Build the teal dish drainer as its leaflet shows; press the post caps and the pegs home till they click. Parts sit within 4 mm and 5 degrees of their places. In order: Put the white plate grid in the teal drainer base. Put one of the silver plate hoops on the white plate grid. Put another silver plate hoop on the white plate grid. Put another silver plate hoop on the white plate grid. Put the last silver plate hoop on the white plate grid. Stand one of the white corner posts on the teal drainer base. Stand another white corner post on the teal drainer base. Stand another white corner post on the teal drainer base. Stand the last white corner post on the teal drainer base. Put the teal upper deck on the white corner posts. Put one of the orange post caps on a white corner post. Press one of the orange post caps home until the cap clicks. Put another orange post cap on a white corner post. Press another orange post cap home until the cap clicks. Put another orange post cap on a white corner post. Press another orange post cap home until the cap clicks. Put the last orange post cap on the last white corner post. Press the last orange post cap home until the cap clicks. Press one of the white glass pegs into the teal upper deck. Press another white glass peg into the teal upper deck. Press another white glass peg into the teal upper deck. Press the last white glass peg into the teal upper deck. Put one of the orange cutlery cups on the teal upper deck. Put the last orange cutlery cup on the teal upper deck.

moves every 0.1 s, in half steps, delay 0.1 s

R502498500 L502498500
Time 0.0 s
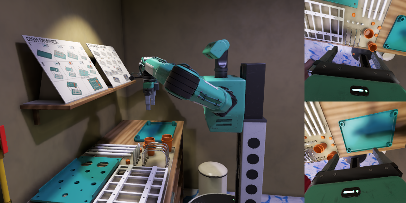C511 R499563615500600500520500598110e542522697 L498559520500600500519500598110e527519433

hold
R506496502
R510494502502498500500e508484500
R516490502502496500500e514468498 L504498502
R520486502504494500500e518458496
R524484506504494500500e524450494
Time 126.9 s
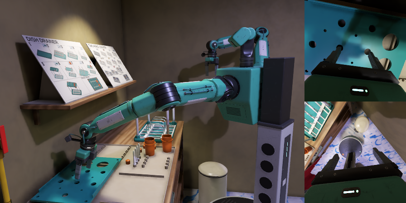C511 R611533657500600500575500566110e704463666 L415625481474596506520499598089e513535456

L499498496
hold
hold
hold
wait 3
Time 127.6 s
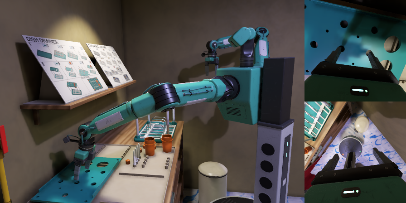C511 R611533657500600500575500566110e704463666 L414625480475597506519499598089e512536457

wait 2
L502500502
L500504502
L500508502
L500510502
L502510502
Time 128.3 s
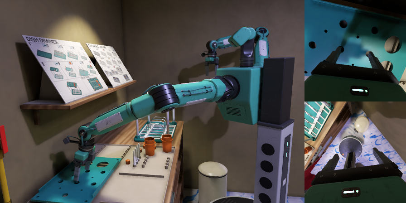C511 R611533657500600500575500566110e704463666 L414627481475597506519499598089e511537457

L504508501
L506506499
L510502498
L510500498
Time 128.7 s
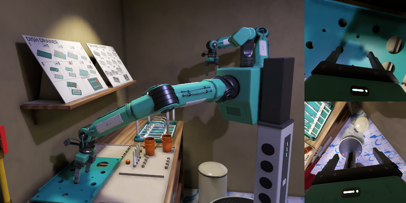C511 R611533657500600500575500566110e704463666 L415629481475597506519499598089e511537458

L508498500502500498500
L504500499498500490500
L500504500496500478500
L500508500494500473500
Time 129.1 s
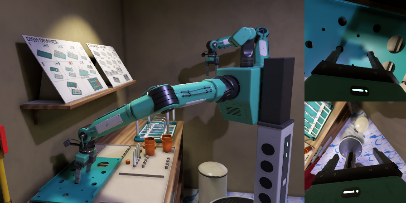C511 R612533657500600500575500566110e704463666 L415630480480598505519499598089e511538458

L502508502495498475500
L502506500496498478500
L502504500496500482500
hold
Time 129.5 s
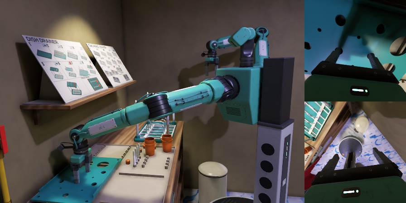C511 R611533657500600500575500566110e704463666 L415632481498600502518499598089e505547466

hold
hold
L504496499500500500489
hold
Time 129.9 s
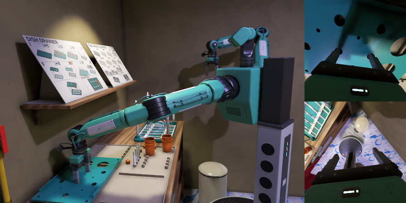C511 R611533657500600500575500566110e704463666 L415632481500600501519499598088e504549468

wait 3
L502496500500500500490
hold
hold
L502476500
L505456497
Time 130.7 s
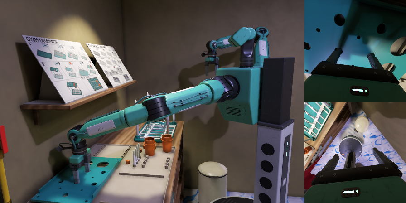C511 R611533657500600500575500566110e704463666 L415632481500600501519499598086e503549468

L513450481
L527456462500502500500
L544470434500504500500
L561480416500504500500
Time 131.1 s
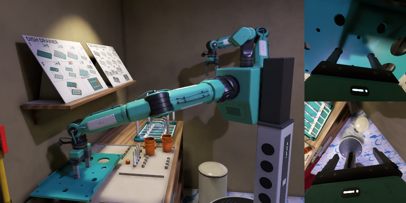C511 R611533658500600500575500566110e704463666 L418624475500600501520499598086e506544464

L579478415500504500500e556432442
L588464431e564424444
L592444461
L590426492500498500500
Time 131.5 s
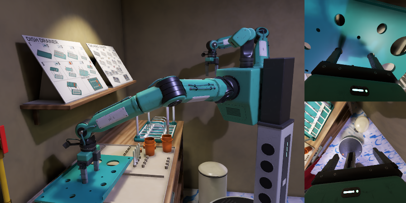C511 R611533657500600500575500566110e704464666 L434619459500600501522499598086e518529452

L581418526500496500500
L572418551500496500500
L559422572502496498500
L552428585502494498500
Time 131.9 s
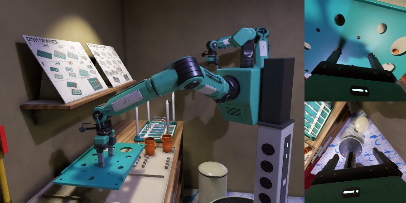C511 R612533657500600500575500566110e704464666 L450603465499600500519500598086e532512444

L543432593
L538434598500496502500
L537436603
L537438603502498500500
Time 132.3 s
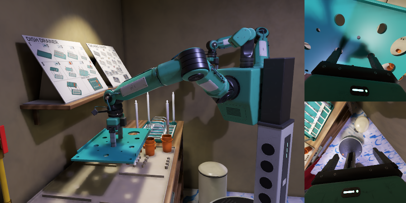C511 R611533657500600500575500566110e704463666 L459590484499600500515500599086e538505444

L535440601
L533440603
L533442603500502500500
L534442605
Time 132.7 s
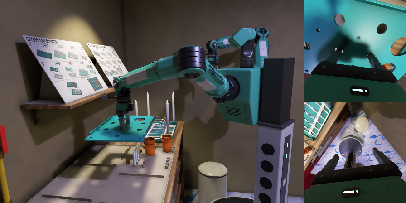C511 R611533657500600500575500566110e704463666 L467578505500600500515500599086e537503446

L536446605502504500500
L536448605
L534452607502504502500
L534454607502504502500e430548539
